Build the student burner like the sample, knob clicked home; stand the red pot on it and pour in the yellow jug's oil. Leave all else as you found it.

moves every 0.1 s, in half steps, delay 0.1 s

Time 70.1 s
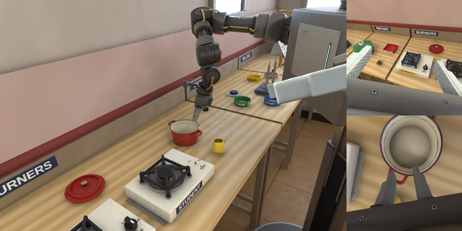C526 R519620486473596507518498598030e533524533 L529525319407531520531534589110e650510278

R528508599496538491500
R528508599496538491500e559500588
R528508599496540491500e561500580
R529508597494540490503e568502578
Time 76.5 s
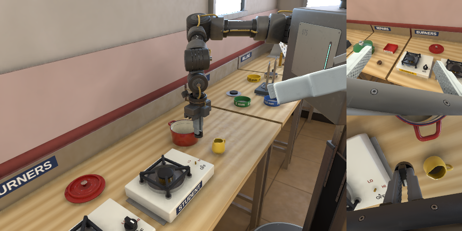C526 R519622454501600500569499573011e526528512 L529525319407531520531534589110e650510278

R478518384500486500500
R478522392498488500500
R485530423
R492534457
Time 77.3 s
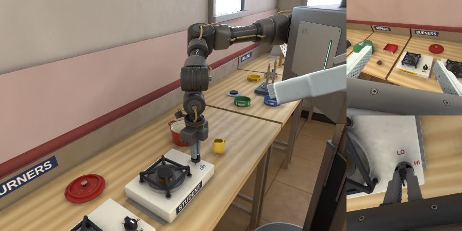C526 R514629428501600500561500579011e525535482 L529525319407531520531534589110e650510277

hold
R500506500
R500512502
R500516502
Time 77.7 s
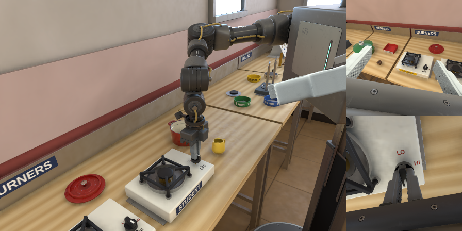C526 R514630428501600500561499579011e525535482 L529525319407531520531534589110e650510277

R500516502
R500516500
R502514500
R502510500
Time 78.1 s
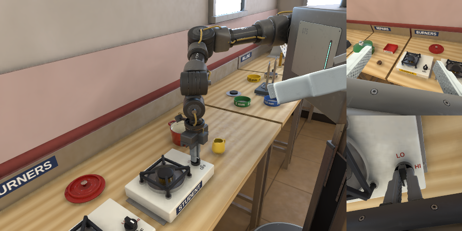C526 R514634428501600500561499579011e525538482 L529525319407531520531534589110e650510277

R500504500
hold
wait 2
R500508500
R500514500
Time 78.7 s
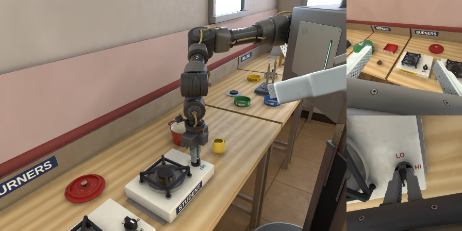C526 R514634428501600500561500579011e525538481 L529525319407531520531534589110e650510277

R500520500
R500526500
R500532500
R500536500
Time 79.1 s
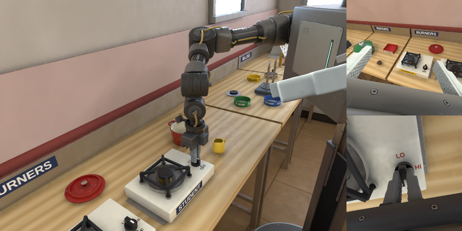C526 R514634428500600500561500579011e525539481 L530525319407531520531534589110e650509277

hold
hold
R500536500
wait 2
R500526500
R500516500
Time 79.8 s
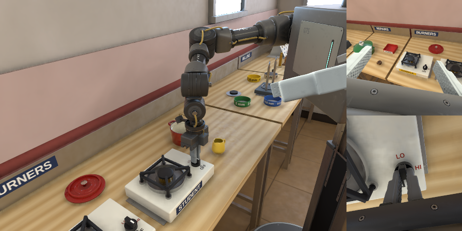C526 R514634428500600500561500579011e525539481 L530524319407531520531534589110e650510277

R500506500
R500496500
hold
R500494500
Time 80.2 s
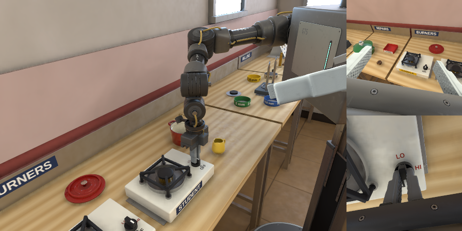C526 R514634428500600500561500579011e525539482 L529525319407531520531534589110e650510278

hold
hold
R500494500500500500513
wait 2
R502496500
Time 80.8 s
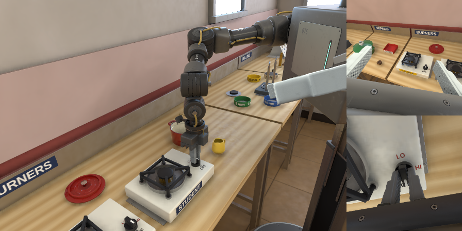C526 R514634428500600500561500579022e525539482 L529525319407531520531534589110e650509277

hold
hold
hold
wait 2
R500480500
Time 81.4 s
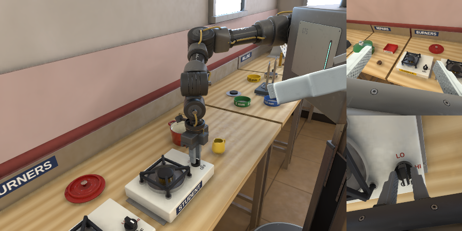C526 R514634428500600500561500579024e525538482 L529525319407531520531534589110e650510277

R499460504500498500500
R496450526505490505500
R492454552510480511503e499442522
R488466569512472517500e499442533
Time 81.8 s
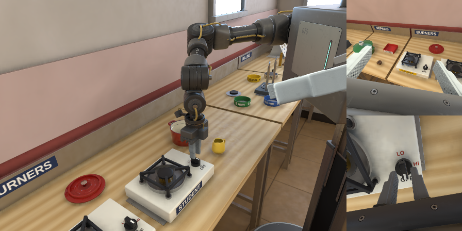C526 R514627430499600501559500581024e525534483 L529525319407531520531534589110e650510277

R487476575512468519503e500454537
R486486577512468519500e500468543
R486490579511468521500
R486496577511468523500
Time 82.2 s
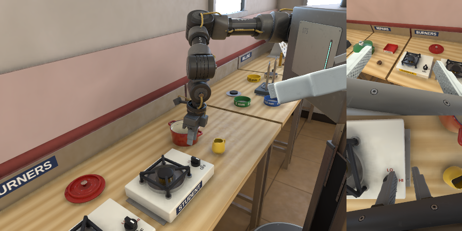C526 R511622444485599507541499591028e524524491 L529525319407531520531534589110e650509277

R485496574509466523500
R485500574509466523503
R485502574507468524500
R487506573505468524500
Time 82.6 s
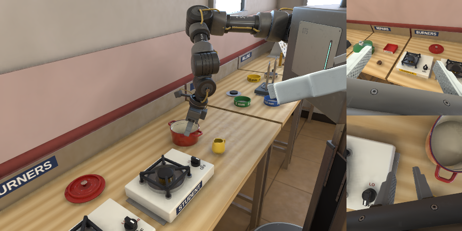C526 R508621459468594508519498598031e525521503 L529525319407531520531534589110e650510277

R488512569503470523500e514514581
R490524553502478517500e514520565
R494530536502486511500e510528545
R496522516
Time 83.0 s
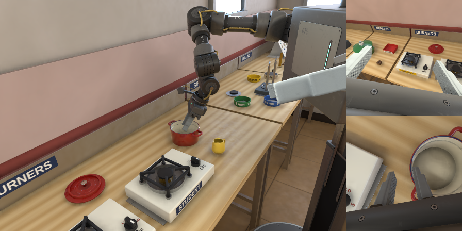C526 R506624472453588502500497600031e527523517 L529525319407531520531534589110e650510277

hold
hold
hold
hold
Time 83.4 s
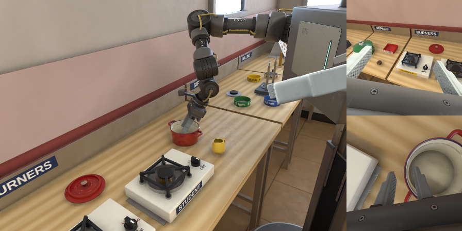C526 R505627474451587502497496600031e528526520 L529525319407531520531534589110e650510277

R500520502e502530511
R498540501e504556517
R500560502e504570517
R500562500e502560509
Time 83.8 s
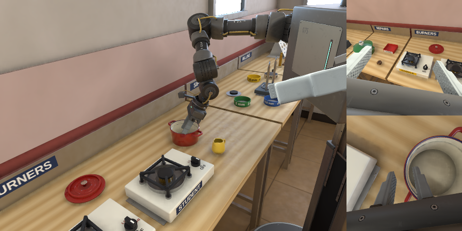C526 R505630474451587502497496600031e528532522 L529525319407531520531534589110e650509277

R502550500e504544501
R502532500e501526502
R500514500
R500506500
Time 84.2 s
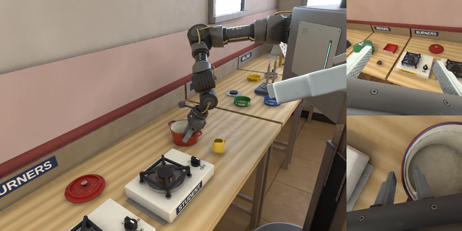C526 R505640474451587502497496600031e529541523 L529525319407531520531534589110e650510277

hold
R500500500500500500469
hold
hold
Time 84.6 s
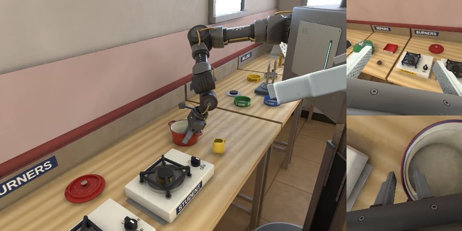C526 R505641474451587502497496600031e529542523 L529525319407531520531534589110e650510277

hold
hold
hold
hold
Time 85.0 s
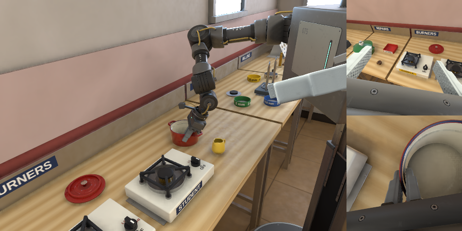C526 R505641475451587502497496600008e529542522 L529525319407531520531534589110e650510277

hold
hold
hold
R500482498
R499460494496496499500
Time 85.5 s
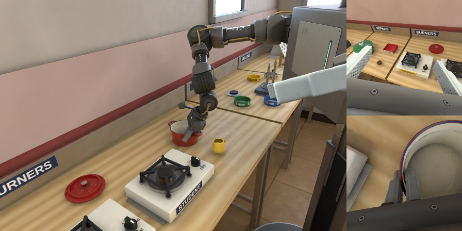C526 R505641474451587503497495600008e529541522 L529525319407531520531534589110e650510277

R499434479498486500500
R497416462504474501500
R498410440505466503500
R495420427505462503500e488434462
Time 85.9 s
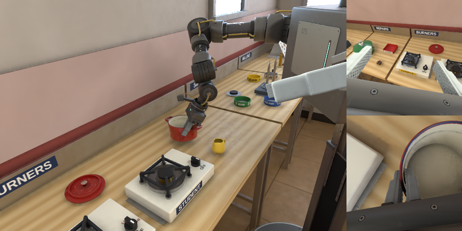C526 R504629469452588494485499599008e529534524 L529525319407531520531534589110e650510277

R493434414505462503500
R492444410506462501500
R495452408506462501500
R493456406505462503500
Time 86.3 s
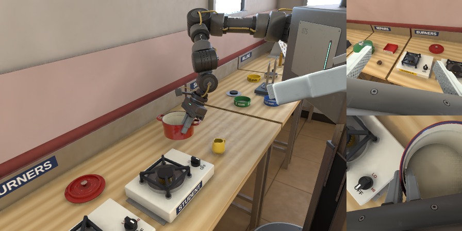C526 R503617452455588483460497591008e527524517 L529525319407531520531534589110e650510277

R494462404503462505500
R495464400503462505500e492482439
R495470400503464503500e493480433
R493474400505464503500e494486429
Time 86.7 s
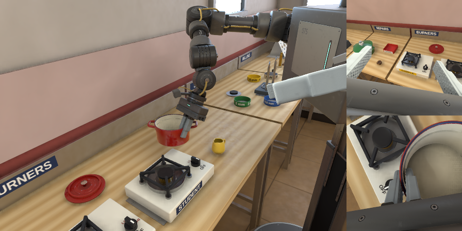C526 R502610432460587471436496577008e526521508 L529525319407531520531534589110e650510277

R493480400505462505500e495494425
R495484400503462507500e497498425
R494494402503464507500e499504424
R495504408503468505500e501510424
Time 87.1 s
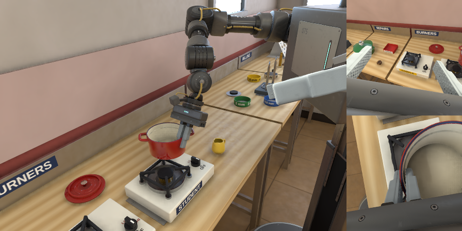C526 R500608411469587462418495557008e525521495 L529525319407531520531534589110e650509277

R497516436503480505500e502518441
R498522467e501520461
R499518494e500514482
R501504502e501498494
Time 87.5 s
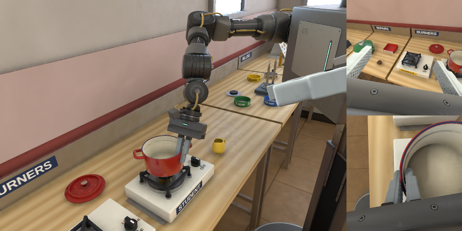C526 R500612399473587459412494546008e525525484 L529525318407531520531534589110e650510277

hold
hold
R502492500503500507500
hold
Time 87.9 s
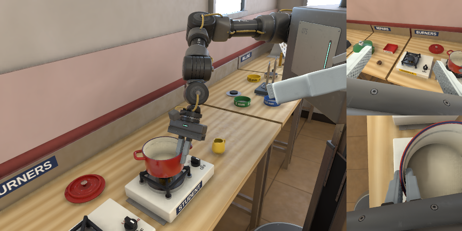C526 R500613399473587459412494547008e525525483 L529525319407531520531534589110e650510277

hold
hold
hold
hold
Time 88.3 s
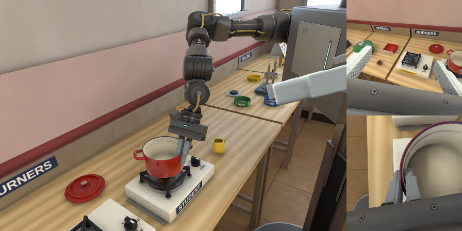C526 R500613399472587460412493547008e525525483 L529525319407531520531534589110e650510277

R501494504
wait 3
R502502500
R502512500502498500500
R502516500
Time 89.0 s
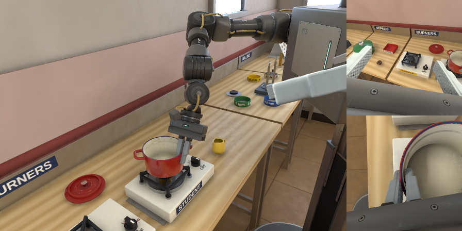C526 R500613399472587459412493547008e525525483 L529525319407531520531534589110e650510277

R500512502
R501504502
hold
hold
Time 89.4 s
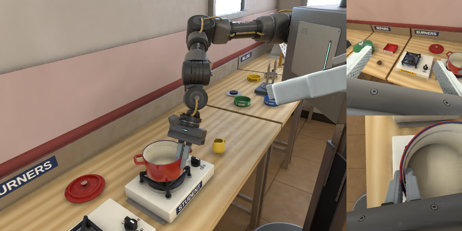C526 R500617399473587459411494546008e525528483 L529525319407531520531534589110e650510277

hold
hold
R500500500500500500519
hold
hold
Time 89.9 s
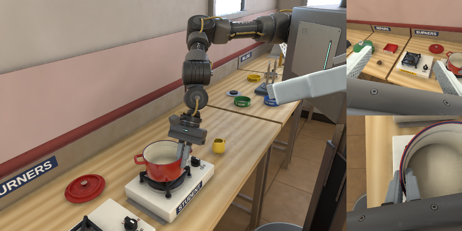C526 R500617399473587459411495546008e525528483 L529525319407531520531534589110e650510277

hold
hold
hold
hold
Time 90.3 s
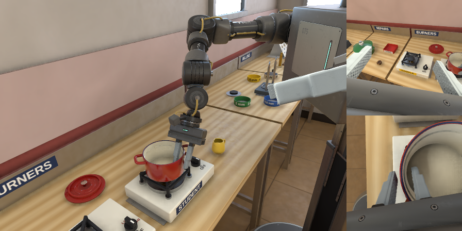C526 R500617399473587459411494546027e525528483 L529525319407531520531534589110e650510277

hold
R502482500
R500460500
R500430502
R503412507
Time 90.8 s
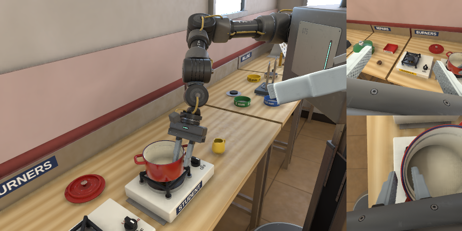C526 R500614399473587459411494546027e525526483 L529525319407531520531534589110e650510277

R520420529496500501500
R538446556491498502506
R551480582489496504500e503484610
R555500591485494505517
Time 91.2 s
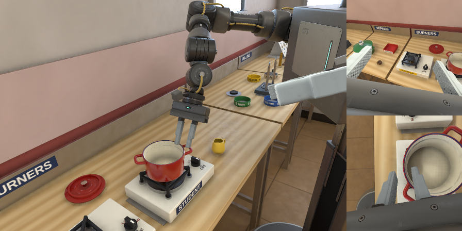C526 R504599404473586457411495546028e525516492 L529525318407531520531534589110e650510277

R559514592485494505500
R559522590485494505513
R558526587485494505500
R558528586483494504513
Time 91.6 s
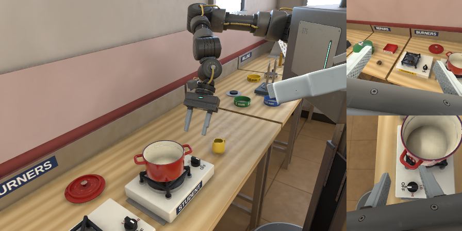C526 R515600423471580447410496543058e527520517 L529525319407531520531534589110e650510277

R556532585483494504500e555574634
R556536587483494504509e571576634
R554540585485494505500
R555544583485494505500
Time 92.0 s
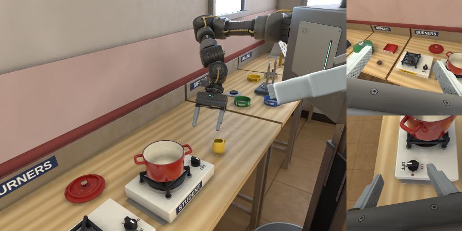C526 R526607440471572437408498540080e538534543 L529525319407531520531534589110e650510277

R554548578483494504500
R550554575483494504500
R546564568485494505500
R538570558485496505500
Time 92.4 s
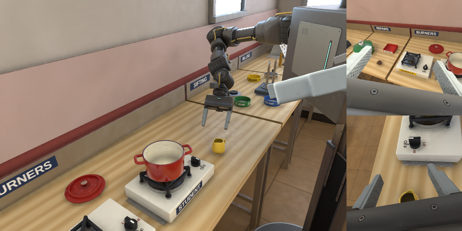C526 R537616456472564428407500536080e560550566 L529525319407531520531534589110e650510277

R526564537489496504500
R514550520e523524505
R503528505
R500512500500500500500
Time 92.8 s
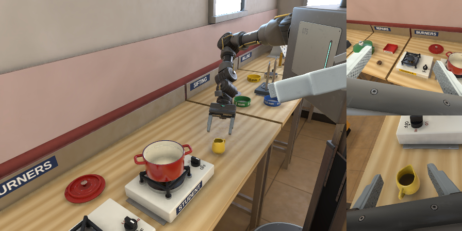C526 R542628465472557423406500534080e573558573 L529525319407531520531534589110e650510277

hold
hold
hold
hold
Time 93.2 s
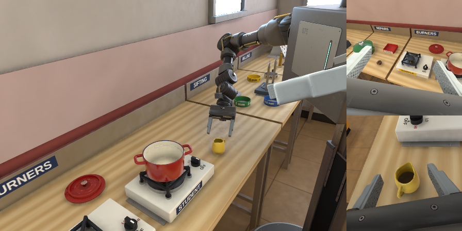C526 R542630465472557423406500534080e573559573 L529525319407531520531534589110e650510277

hold
R499500498
R499500498
hold
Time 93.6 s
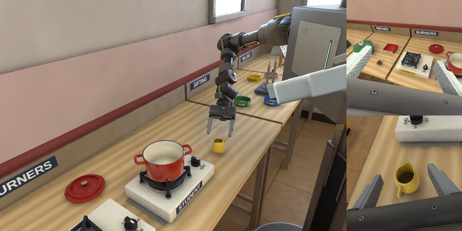C526 R542630465472557423406500534080e573559572 L529525319407531520531534589110e650510277

hold
R499512496500502500500
R496526489
R496542483500502500500
